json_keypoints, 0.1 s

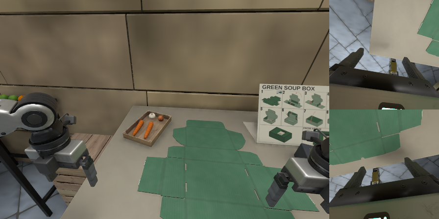R 338 -279 157, 0 0 -100, -1 -100 0, 110. L 341 281 156, 0 0 -100, -1 -100 0, 110. Base. Head 6 30. Camera 130 10 504, 87 9 -49, 11 -99 0
{"right": {"points": [337.2, -278.8, 276.7, 338.4, -214.1, 156.6, 337.1, -344.1, 156.9]}, "left": {"points": [341.3, 281.3, 276.4, 340.5, 216.2, 156.4, 341.7, 346.2, 156.4]}, "base": [0.0, 0.0, 0.000], "head": [0.106, 0.515]}

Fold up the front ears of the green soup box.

{"right": {"points": [337.0, -278.6, 276.8, 338.3, -214.0, 156.6, 336.9, -344.0, 157.1]}, "left": {"points": [340.8, 281.4, 276.5, 340.3, 216.3, 156.6, 341.4, 346.3, 156.5]}, "base": [0.9, 0.0, -0.088]}
